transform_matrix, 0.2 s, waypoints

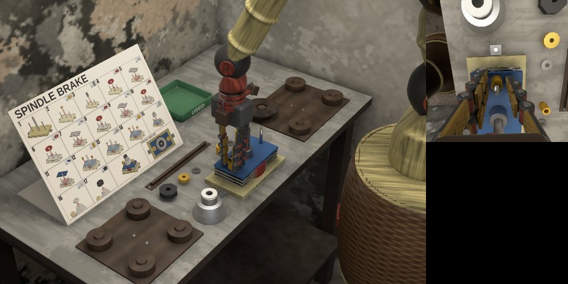R 476 -53 82, 0 0 -100, 91 -41 0, 29. Base. Camera 223 1225 1072, 19 -79 -58, -97 -22 -1
matrix: 0.411 0.912 -0.002 0.476 0.912 -0.411 0.002 -0.053 0.002 -0.002 -1.000 0.082; gripper: 0.029
base: 0.000 0.000 0.000

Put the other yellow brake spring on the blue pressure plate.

matrix: 0.405 0.914 -0.002 0.477 0.914 -0.405 0.004 -0.054 0.003 -0.003 -1.000 0.131
base: 0.001 -0.001 0.000
